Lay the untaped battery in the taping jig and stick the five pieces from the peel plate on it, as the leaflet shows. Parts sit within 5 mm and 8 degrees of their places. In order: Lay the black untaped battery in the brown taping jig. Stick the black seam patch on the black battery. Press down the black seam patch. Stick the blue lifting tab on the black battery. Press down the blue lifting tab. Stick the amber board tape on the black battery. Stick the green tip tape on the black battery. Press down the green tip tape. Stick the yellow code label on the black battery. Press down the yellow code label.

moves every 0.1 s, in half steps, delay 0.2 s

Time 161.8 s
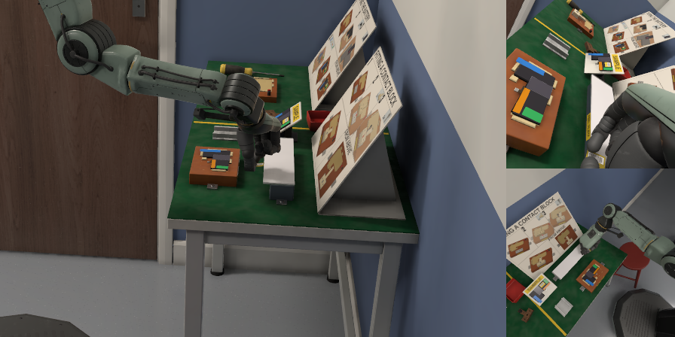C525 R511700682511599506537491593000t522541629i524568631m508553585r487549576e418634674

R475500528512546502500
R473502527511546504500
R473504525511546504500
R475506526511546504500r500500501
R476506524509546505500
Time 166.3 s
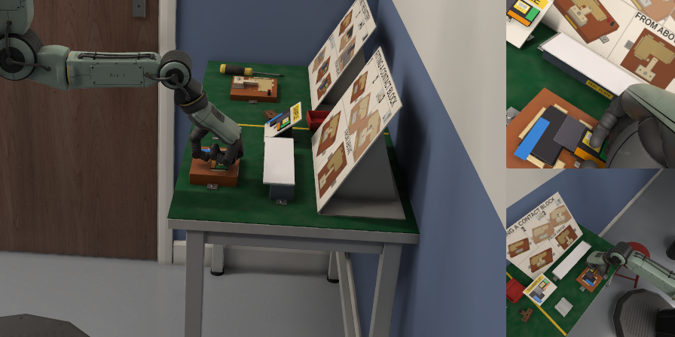C525 R487707698485598513599515497008t522537629i524575630m508552590r487549579e380642687

R500496500
R500494500i500501500
R500496500500498500500
Ri500500499
hold
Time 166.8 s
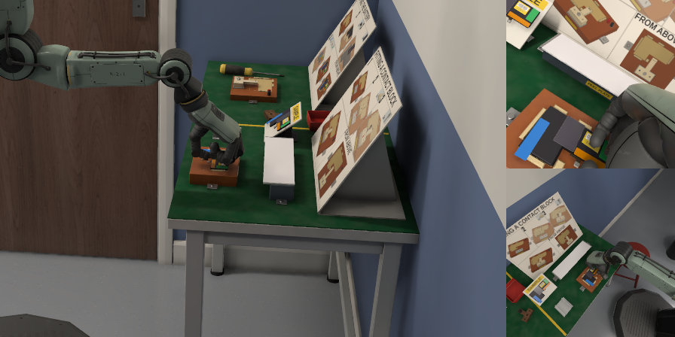C525 R487706698485598513599515497009t522537629i523576631m508552590r487549579e380642687

hold
R498482499497490495500
R497464497497478491500t500498500i499502500
R494456492495472488500t500494501i499506501
R491458487493470488500t500491501i499509500
R493460483493468488500t500489500i499510500
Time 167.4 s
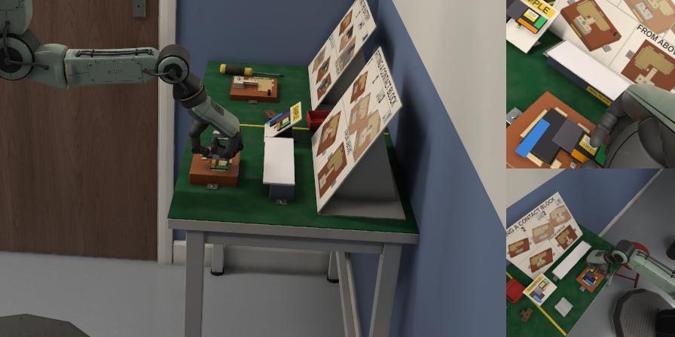C525 R487703698488599510599512506009t522536629i523577630m508552590r487549579e378642687

R491464481495468488500t499490503i498510503
R488466478495470488500t497489509i497511509
R487466475494470486500t496492509i498507509
R487468473493468488500i499504505
R486468471495468488500t498499501
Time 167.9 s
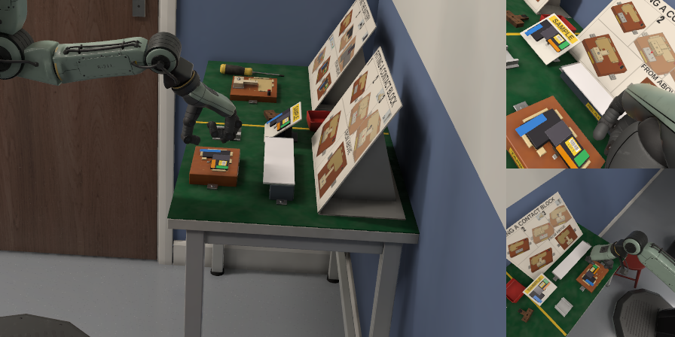C525 R485692692498600502594501534031t521522633i521592635m508552590r487549579e374642688

R487470469495470488500t499500500
R487472469493470488500t501500500
R485472466493468488500t502499500
R483474466495468488500
R484474464495470490500
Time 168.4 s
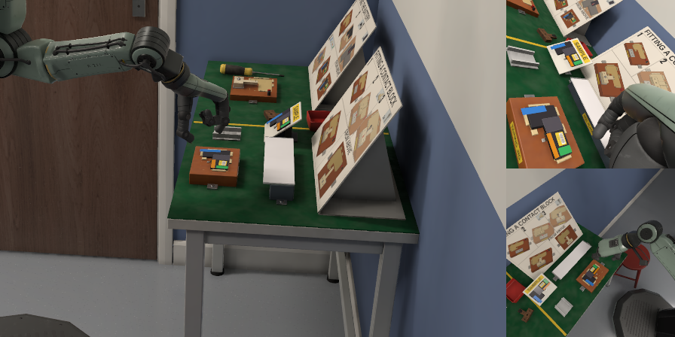C525 R482683684512599498579492560038t518517638i520596640m508552590r487549579e373642689

R486474464493470489500
R488478465493472489500
R489482469494478492500
R493490483497486497500
hold
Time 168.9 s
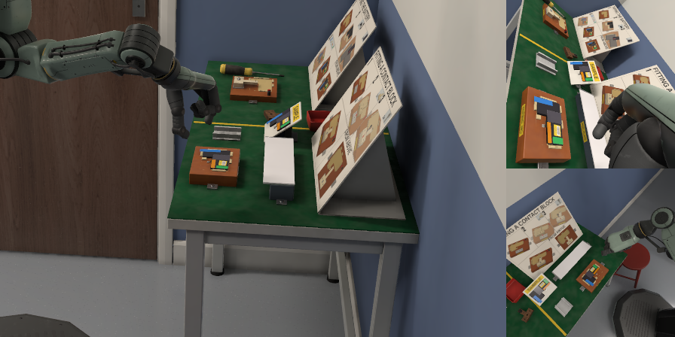C525 R478676675525597498557487581038t519516638i520596640m508552590r487549579e377642688

hold
hold
hold
hold
hold
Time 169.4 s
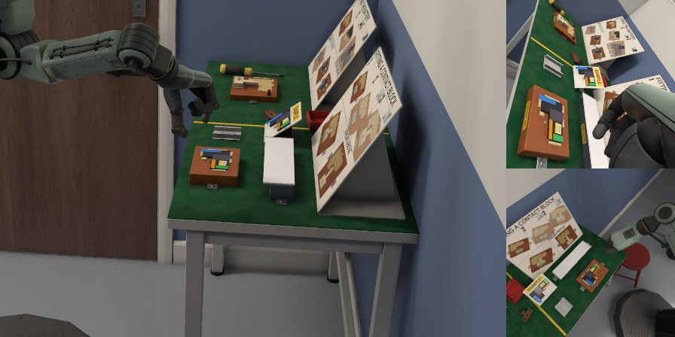C525 R477674672527596498552488585039t519516638i520596640m508552590r487549579e378642687

hold
hold
hold
hold
hold
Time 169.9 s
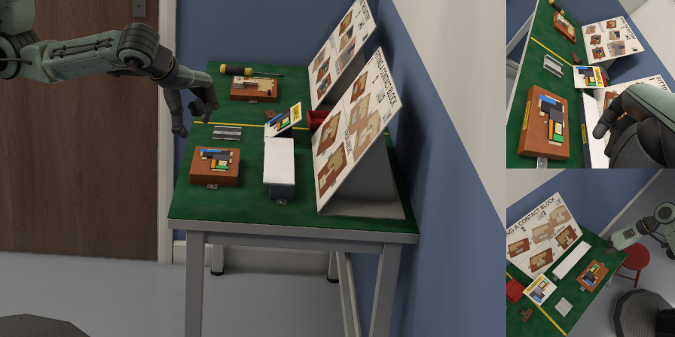C525 R477674672527596498552488585039t519516638i520596640m508552590r487549579e378642687

hold
hold
hold
hold
hold
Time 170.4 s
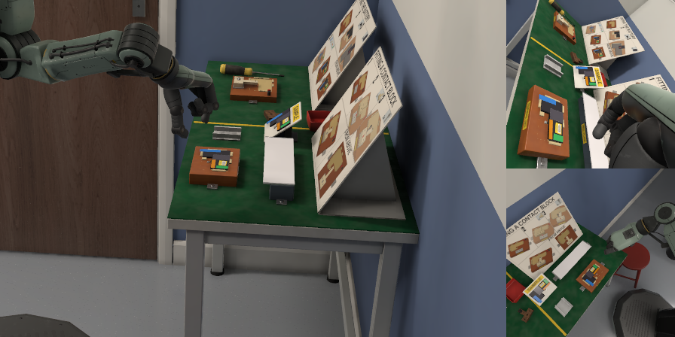C525 R477674672527596498552488585039t519516638i520596640m508552590r487549579e378642687

done
